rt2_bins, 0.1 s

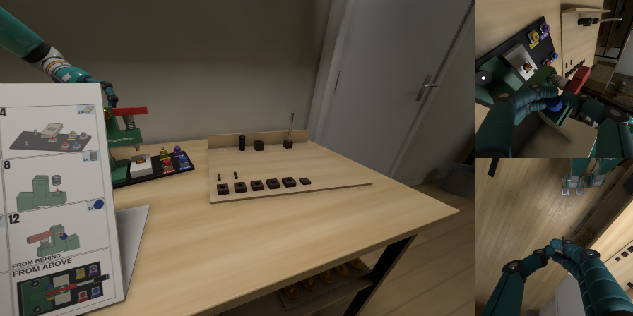R 332 -272 336, 0 1 -100, 0 100 1, 0, tips 0 -7 145, 12 3 146, -12 3 146. L 337 620 185, 33 -68 -66, 38 -54 75, 11, tips 0 18 130, 12 -2 128, -12 -17 132. Base. Head 37 26. Camera 181 55 268, 72 54 -44, 60 -80 0

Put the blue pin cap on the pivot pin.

0 128 128 128 128 128 128 255 128 128 128 128 128 128 128 128 128 128 128 128 128 128 128 209 128 131 128 128 119 130 128 126 128 128 128 128 128 128
